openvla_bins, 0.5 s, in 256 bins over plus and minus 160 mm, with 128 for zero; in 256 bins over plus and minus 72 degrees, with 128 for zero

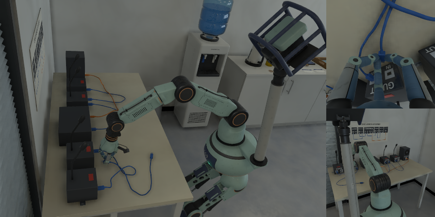R -291 262 1430, -28 79 54, -72 20 -66, 9, tips 0 -12 145, 11 12 146, -7 -5 142. Base. Camera 1821, 14 -83 -54

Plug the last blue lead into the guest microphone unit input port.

133 142 131 135 123 134 0 128 128 128 128 127 128 129 128 128 128 128 128
